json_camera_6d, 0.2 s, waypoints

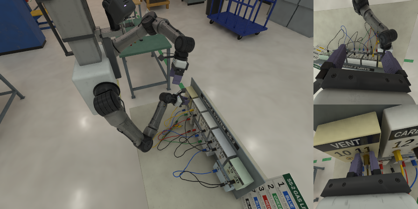R 214 -26 1088, 88 11 46, 25 71 -66, 22. L 96 -142 803, -22 84 50, -6 -52 85, 94. Base. Camera 1033, -6 -67 -74
{"right": {"position": [0.214, -0.026, 1.088], "rotation": [0.401, -0.695, -0.596, 0.255, 0.710, -0.657], "gripper": 0.022}, "left": {"position": [0.096, -0.142, 0.803], "rotation": [-0.975, -0.153, -0.164, -0.061, -0.522, 0.851], "gripper": 0.094}, "base": [0.000, 0.000, 0.000]}

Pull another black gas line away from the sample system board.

{"right": {"position": [0.208, -0.028, 1.083], "rotation": [0.399, -0.695, -0.598, 0.255, 0.710, -0.656], "gripper": 0.026}, "left": {"position": [0.095, -0.141, 0.803], "rotation": [-0.975, -0.153, -0.164, -0.061, -0.521, 0.851], "gripper": 0.094}, "base": [0.000, 0.000, 0.000]}
